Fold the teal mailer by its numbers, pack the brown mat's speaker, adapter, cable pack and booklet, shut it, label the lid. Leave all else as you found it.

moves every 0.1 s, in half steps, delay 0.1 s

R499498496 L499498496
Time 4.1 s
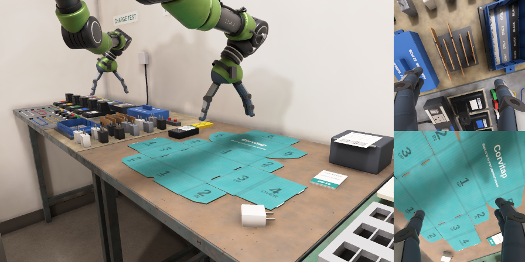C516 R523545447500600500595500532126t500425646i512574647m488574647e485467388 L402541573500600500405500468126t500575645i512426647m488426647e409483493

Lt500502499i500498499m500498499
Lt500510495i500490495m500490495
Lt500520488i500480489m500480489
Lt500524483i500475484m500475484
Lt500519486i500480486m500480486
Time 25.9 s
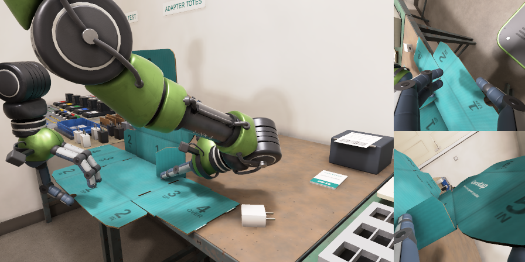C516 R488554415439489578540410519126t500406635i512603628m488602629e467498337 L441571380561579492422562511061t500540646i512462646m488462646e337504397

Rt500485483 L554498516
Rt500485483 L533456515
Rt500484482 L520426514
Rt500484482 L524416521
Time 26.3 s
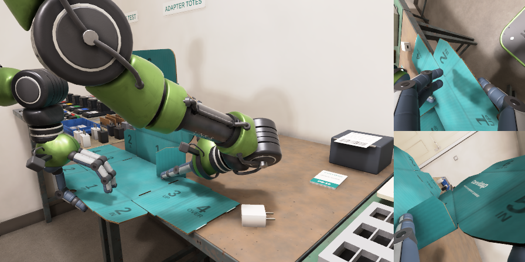C516 R488554415439489579540410519126t500407635i512603628m488602629e467499337 L448569382561579492422561510064t500543646i512462646m488462646e343505395

Ri500500499 L535416530501500499500t500494499
Rt500483484i500500499 L546424539501500501500
Rt500480482i500501499 L557434547502500507500t500493499
Rt500478479 L565450554503500511500t500493500
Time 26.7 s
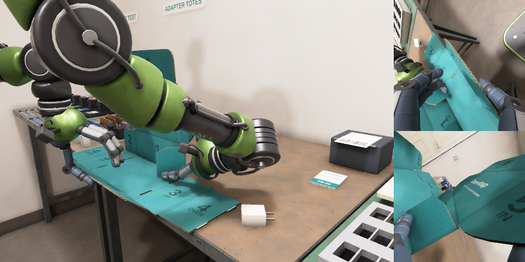C516 R488554415439489579540410518126t500408637i512601630m488602629e467499337 L455557388559580492420560510062t500542645i512462646m488462646e348505394

Rt500478477i500504497 L570466560503500514500t500493500
Rt500479478 L572484561503500514500t500493500
Rt500481479i500502498 L569502558502500513500t500493500
Rt500483481 L559512551503500511500t500493500
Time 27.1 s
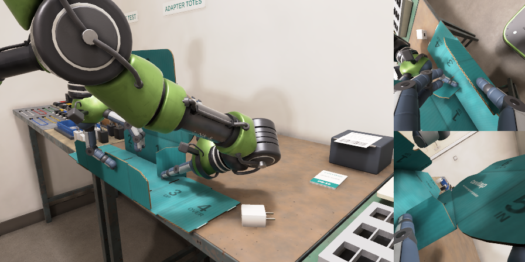C516 R488554415439488579540410517126t500407636i512603628m488602629e467499337 L464554396554584493417554510060t500540645i512462646m488462646e363505394

Rt500485482 L545516540503500508500
Rt500484482 L518506534503502503500t500504500i500491500m500491500
Rt500484482 L481490531500506494500t500509500i500490500m500490500
Rt500484482 L436480535498514484500t500512500
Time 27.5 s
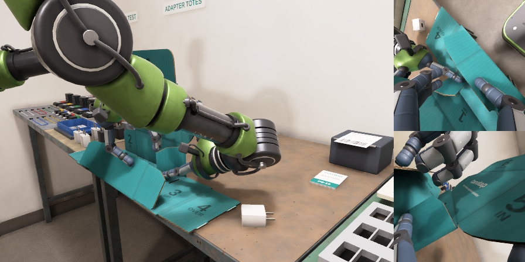C516 R489554415439488579540410517126t500407635i512602629m488602629e467499337 L468555402552585493416552512070t500542646i512455647m488455647e369504395

R493510499501500496500t500484482 L385478542495524473500t500511500
Rt500483483 L352486547492532462500t500508500
Rt500484482 L333496553488536455500t500505500
Rt500484482 L334506557488538452500
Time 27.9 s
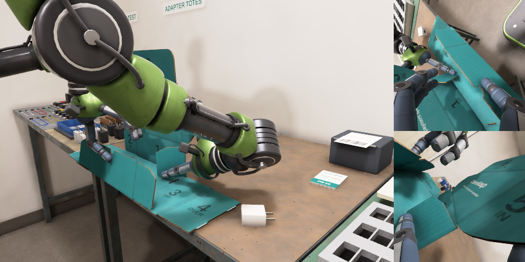C516 R489554415439488579540410518126t500408637i512602629m488602629e467499337 L450553408563576481427565520082t500551646i512453646m488453646e345505391

Rt500483481 L347514561485536452500
R494510497t500483482 L364520563484536454500
Rt500484482i500503498 L381524569482538455500t500499499
Rt500484482 L395528577479540458500t500505500i500492500m500492500
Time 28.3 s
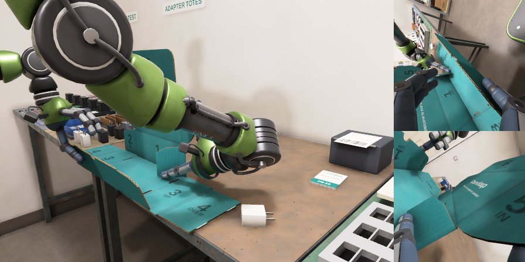C516 R488554415439488578540410517126t500407635i512603628m488602629e467498337 L428555417573556461450583525082t500552645i512453646m488453646e336501374

Rt500484483 L408532584479542461500
Rt500483482i500499500 L424530579480540466500t500504500
Rt500483482i500498501 L447522558487528476500
Rt500482481i500498501 L469510532493516487500
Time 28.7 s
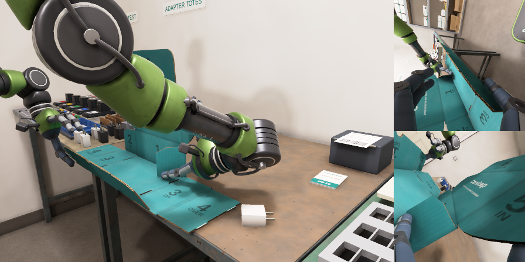C516 R489554415439488578540410518126t500408637i512603628m488602629e467498337 L416560429572536441472593523094t500556645i512445646m488445646e350504380

Rt500481480
Rt500482481
Rt500483481
Rt500483481
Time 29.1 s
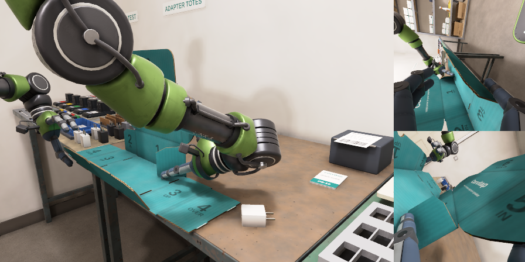C516 R488554415439489578540410518126t500408636i512601629m488602629e467498337 L414560430571534438474594523094t500556645i512445646m488445646e351505382

Rt500483481i500502498
Rt500483483
Rt500482483
Rt500481480i500503497
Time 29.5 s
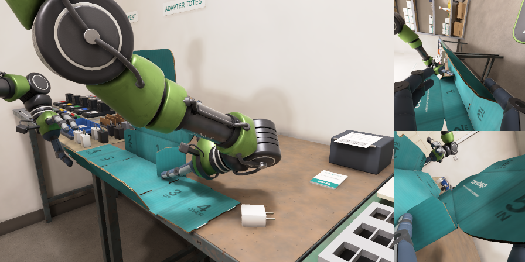C516 R489554415439488578540410517126t500407636i512601629m488602629e467498337 L414560430571534438474594523094t500556645i512445646m488445646e351505382

Rt500482480 L501500504500502500500
Rt500482480i500504497 L513494529497512497500
R493512499t500483481 L529488553496522496500
Rt500483481i500504497 L553478560494520494500
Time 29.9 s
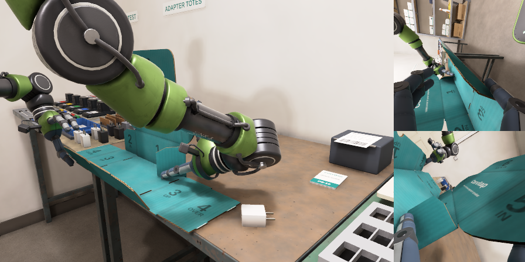C516 R488554415439489578540410518126t500408637i512604627m488602629e467498337 L416559433568533435476594523094t500556645i512445646m488445646e353505387

R493514499t500483481 L573468545494514494500
L587464514494506494500
Rt500483482i500499501 L592464483496504493500
Rt500481483i500498502 L584474450496508493500
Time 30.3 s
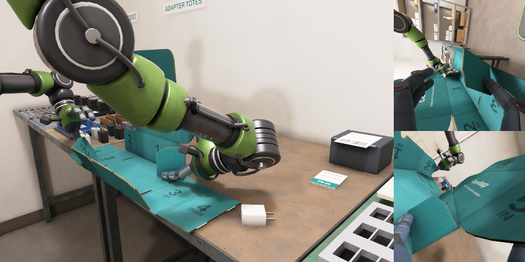C516 R488556415439489578540410518126t500412635i512606626m488602629e467498337 L428555438565529430480596521095t500557645i512445646m488445646e357505397

Rt500476480i500497502 L568486427494514494500t500499501
Rt500475478i500497502 L545502419494520494500
Rt500476475 L525512425496520496500
R494514497t500478476i500499500 L507506470497508497500
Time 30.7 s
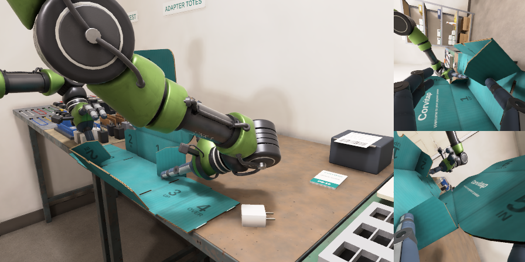C516 R488554415439488579540410517126t500408636i512601629m488602629e468498337 L437554425558525423485597520095t500557646i512445646m488445646e357505397

Rt500480478 L495496523501492499500t500496500i500505500m500505500
Rt500481480i500501499 L477500567513486493500
Rt500483481 L465514588524486484500t500496499i500506500m500506500
Rt500483481i500504497 L461522598532490478500t500496500i500504500m500504500
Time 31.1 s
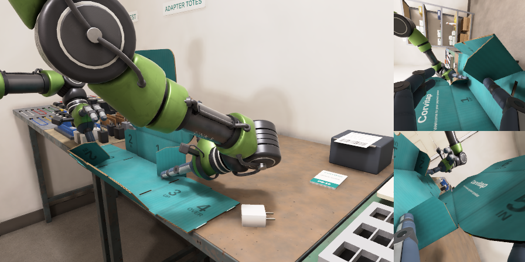C516 R489555415439488578540410518126t500410638i512600630m488602629e468498337 L434555434564527428488596526086t500553645i512450646m488450646e357505397

Rt500483481i500504497 L461522601536490477500t500499500i500501500m500501500
Rt500482481 L469516604538492475500t500493500i500506500m500506500
Rt500481480i500503498 L477510605539492474500t500487500i500511500m500511500
Rt500480482 L482506605539492474500t500497500i500503500m500503500
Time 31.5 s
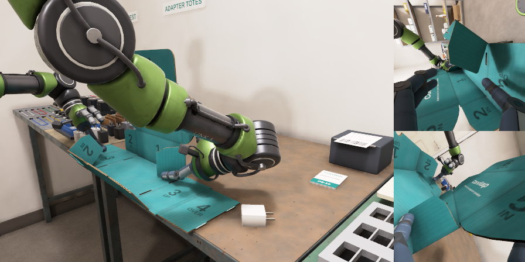C516 R488555415439488578540410518126t500410635i512604627m488602629e468498337 L430557448570531435498591542074t500546646i512455646m488455646e358505400

Rt500479481 L486506604538492475500t500503500i500497500m500497500
Rt500479478i500499500 L505506599532492478500t500506500
Rt500479478 L527508596524496481500
Rt500481481i500498501 L554508580
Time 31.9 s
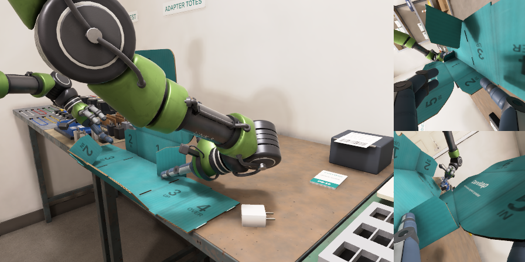C516 R488555415439488578540410518126t500409637i512602629m488602629e468498337 L431558466576532444509581558079t500549646i512453646m488453646e359505406

Rt500483481 L575508558
Rt500482481 L582508510504498499500
Rt500481482i500502498 L576506465499496501500
Rt500479482 L541502429483490509500
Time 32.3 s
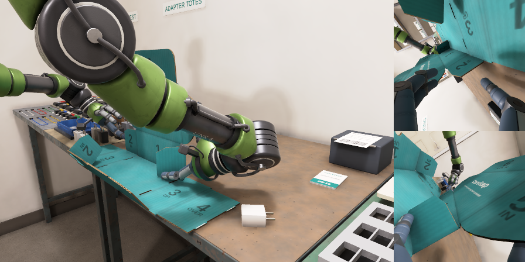C516 R488555415439488578540410518126t500409635i512601630m488602629e468498337 L442560469577532445510580560079t500549646i512452646m488452646e364503413

Rt500478479 L503498414466484518500
Rt500477476i500503497 L477494408457484519500
Rt500479479i500504497 L471492406455490518500
Rt500481480 L495494404455494512500
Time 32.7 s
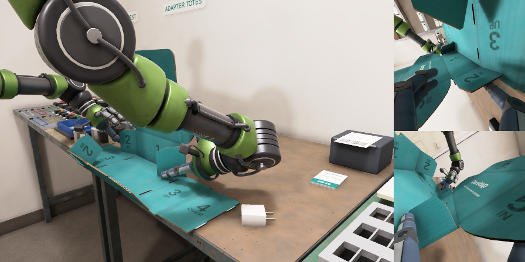C516 R488555415439488578540410518126t500409637i512601629m488602629e468498337 L441559456579529445498590544080t500550646i512452646m488452646e360505404

Rt500483481i500504497 L524494406456496511500
Rt500483481i500502498 L554496424458496509500
Rt500481480i500500499 L573498445462496508500
Rt500480482 L577500472466496506500
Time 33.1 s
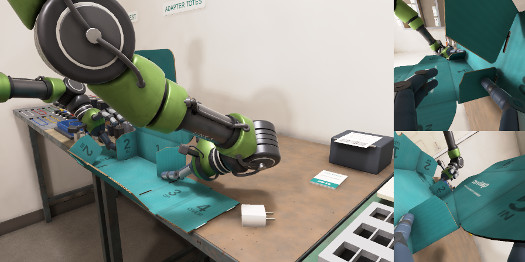C516 R488555415439488578540410518126t500410635i512603628m488602629e468498337 L447558443579520442492597523080t500550646i512452646m488452646e360505402

Rt500479481i500501499 L571500490473496505500t500499500
Rt500478478 L550500500
Rt500480479 L520500505490502502500
Rt500482481 L469500512496518504500t500499500
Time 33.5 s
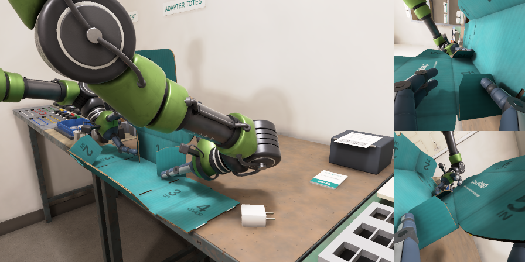C516 R489555415439488578540410518126t500409638i512603628m488602629e468498337 L456558442579515441489599511080t500549645i512452646m488452646e365504407

Rt500483481 L428498520499536507500t500499500
Rt500481480 L428496520500534506500
Rt500481482 L449498512
Rt500480482
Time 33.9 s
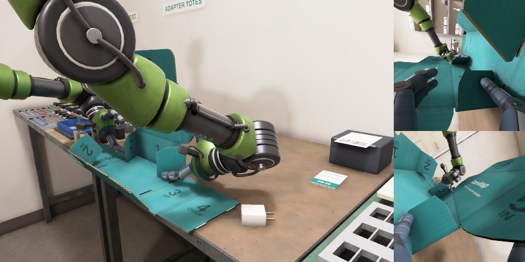C516 R488555415439488578540410518126t500409636i512603628m488602629e468498337 L447558444569517429489599512079t500549645i512452646m488452646e367503412

Rt500478479
Rt500477477
Rt500477476i500501499 L500500500500502500500
Rt500479478 Lt500501500
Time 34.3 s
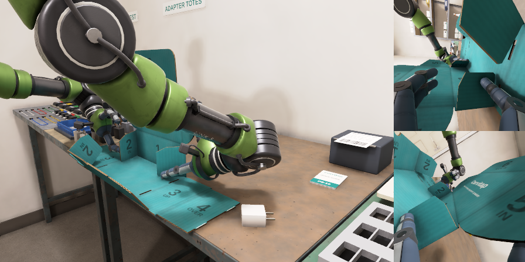C516 R489554415439488579541410517126t500408637i512603628m488602629e468498337 L445558444567517428489599513079t500549645i512452646m488452646e367503413

Rt500481479
Rt500483481 L500498500
Rt500483481i500500499
Rt500483481
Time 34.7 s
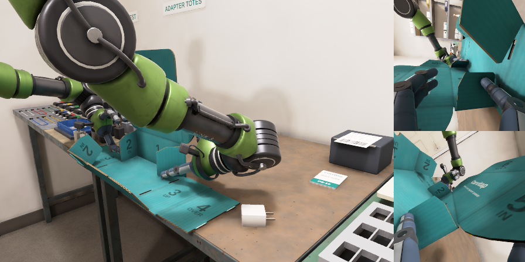C516 R489555415439488578540410518126t500410638i512602629m488602629e468498337 L446558444567517428488599513080t500550645i512452646m488452646e367503413

Rt500483481i500501499
Rt500482480 Lt500499500
Rt500481482i500504497
Rt500477480i500503497
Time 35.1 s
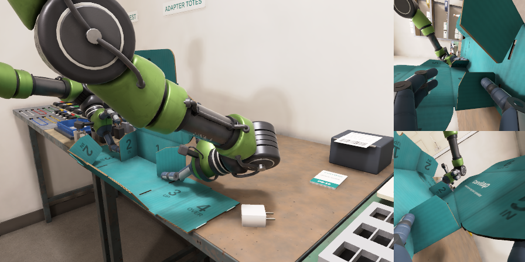C516 R488555415439488578540410518126t500410636i512602629m488602629e467498337 L445558444567517428488599513080t500549645i512452646m488452646e367503413

Rt500475478 L499500499
Rt500476475 L485500505500498500500
Rt500478476 L445498519500494500500
Rt500480478i500504497 L402496536500490500500
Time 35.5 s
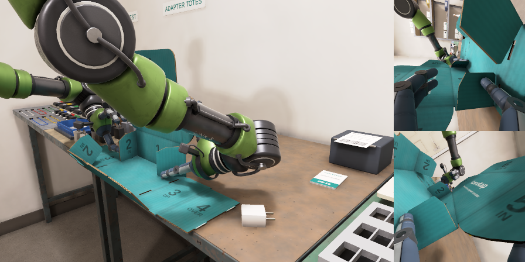C516 R489554415439487579541410517126t500408636i512601630m488602629e468498337 L443558445568517428488598513080t500549645i512452646m488452646e366503412

Rt500481479i500505496 L368492545499486499500
Rt500482480 L351492545499486499500
Rt500483481 L345494534499486499500
Rt500483481i500501499 L341498519499486499500
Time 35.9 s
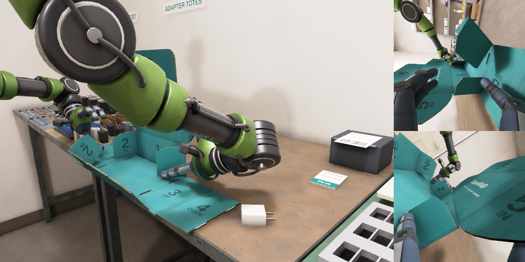C516 R488555415439488579540410518126t500410638i512605627m488602629e468498337 L422557452573517434488599511080t500549645i512452646m488452646e360504409

Rt500482482i500500499 L339502503497484497500
Rt500481480i500499500 L346516496497484497500
Rt500481482 L370552500497484497500
Rt500479481 L414580514499486499500
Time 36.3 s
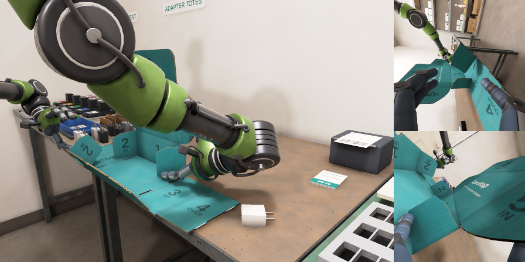C516 R488555415439488578540410517126t500409635i512600630m488602629e468498337 L399559453579515440488599509080t500549645i512452646m488452646e355505404

Rt500478479 L481584534499486499500
Rt500477477i500504497 L531556549500488500500
Rt500478477i500505496 L545504543500490500500
Rt500479478 L539456526500494500500
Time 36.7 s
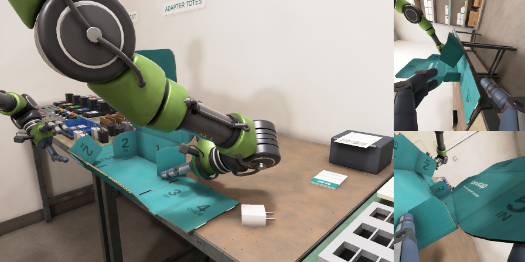C516 R489554415439488579541410517126t500408636i512603628m488602629e468498337 L399568460583514446489599508080t500549645i512452646m488452646e355504412

Rt500481479 L534422511499498496500
Rt500482480i500502498 L540406496496500493500
Rt500483481 L552396481494504492500
Rt500483481 L563394463493508490500
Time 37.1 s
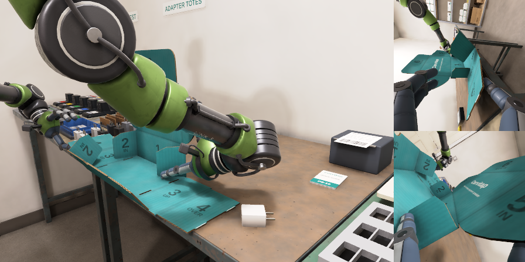C516 R488555415439488578540410518126t500410638i512604628m488602629e468498337 L405556460584511446491599506080t500549645i512452646m488452646e356505408

Rt500482482i500501499 L572400442491512489500
Rt500482481 L578414425491512486500
Rt500481482 L583436411491512486500
Rt500480482 L580462408491508489500
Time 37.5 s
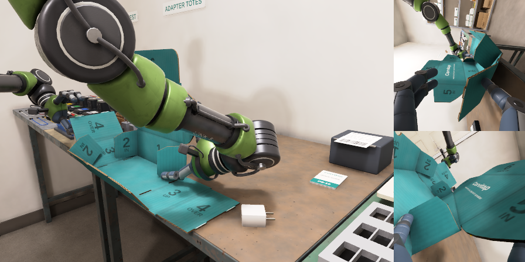C516 R488555415439488578540410518126t500410635i512603628m488602629e468498337 L416542450581504441497600503080t500549645i512452646m488452646e356505400

Rt500477479i500500499 L569492417
Rt500476476 L553512434
Rt500478478i500501499 L532516458
Rt500480479
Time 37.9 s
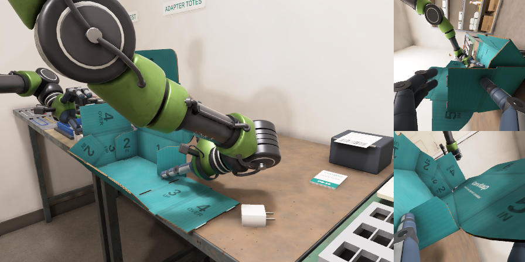C516 R488555415439488578540410518126t500409637i512601630m488602629e468498338 L426541439579501439499600500079t500548645i512452646m488452646e355505393

Rt500482481 L505504491
Rt500483481 Lt500501500
Rt500482481i500502498
Rt500482480
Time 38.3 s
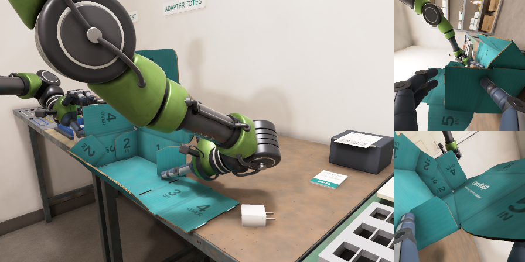C516 R488555415439488578540410518126t500410636i512602628m488602629e468498337 L426542438579501439499600500080t500549645i512452646m488452646e355506392

Rt500480482
Rt500480482
Rt500477478 L501502499
L501502499
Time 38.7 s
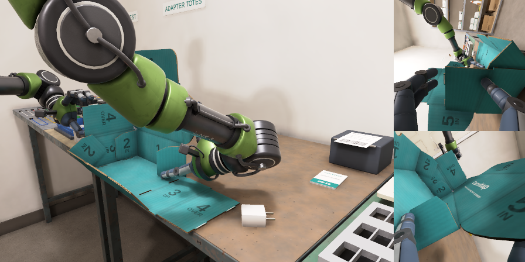C516 R488555415439488578540410518126t500410638i512602629m488602629e468498337 L426542438579501439500600500080t500549645i512452646m488452646e355505392

Rt500479478
Rt500480479 L501500499
Rt500482481 L501500499
Rt500482482
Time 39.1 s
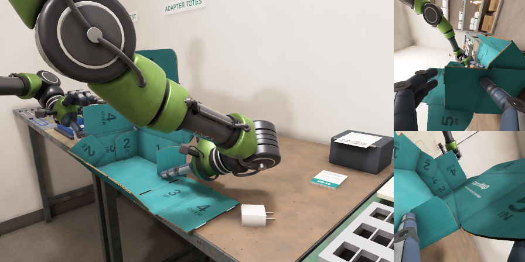C516 R488555415439488578540410518126t500410638i512602629m488602629e468498337 L427542438579501439499600500079t500549645i512452646m488452646e355506392

Rt500481480
Rt500481482
Rt500480482
Rt500476479
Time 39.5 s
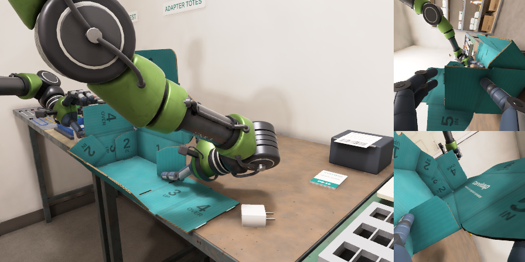C516 R488555415439488578540410518126t500411635i512602629m488602629e468498337 L427542438579501439499600500079t500548645i512452646m488452646e355506392

Rt500474477 Lt500502500
Rt500474473 Lt500502501
Rt500476475
Rt500478477
Rt500480478i500503498 Lt500502500
